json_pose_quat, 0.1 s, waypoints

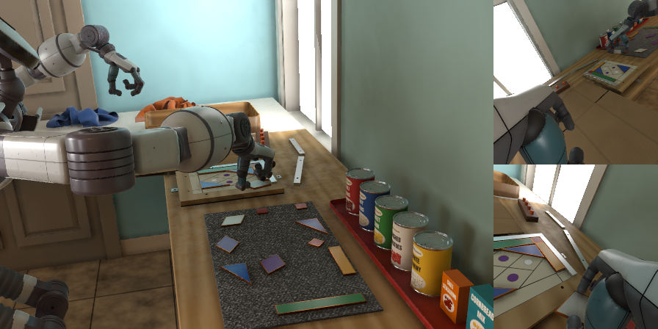R 796 -158 52, -4 17 -98, 89 46 5, 25, tips 24 26 134, 25 89 136, 9 55 79. L 480 441 222, -7 -16 -98, -91 41 0, 19, tips 25 -31 133, 25 -86 135, 9 -54 93. Camera 448 -1509 641, 22 91 -35, 97 -26 -6
{"right": {"position": [0.796, -0.158, 0.052], "rotation": [0.059, -0.517, -0.851, -0.063], "gripper": 0.025, "thumb": [0.024, 0.026, 0.134], "index": [0.025, 0.089, 0.136], "middle": [0.009, 0.055, 0.079]}, "left": {"position": [0.480, 0.441, 0.222], "rotation": [0.073, 0.540, -0.837, 0.048], "gripper": 0.019, "thumb": [0.025, -0.031, 0.133], "index": [0.025, -0.086, 0.135], "middle": [0.009, -0.054, 0.093]}}

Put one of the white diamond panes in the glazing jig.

{"right": {"position": [0.792, -0.094, 0.051], "rotation": [0.067, -0.443, -0.892, -0.064], "gripper": 0.010, "thumb": [0.025, 0.039, 0.130], "index": [0.027, 0.076, 0.131]}, "left": {"rotation": [0.070, 0.533, -0.842, 0.049], "middle": [0.008, -0.054, 0.092]}}
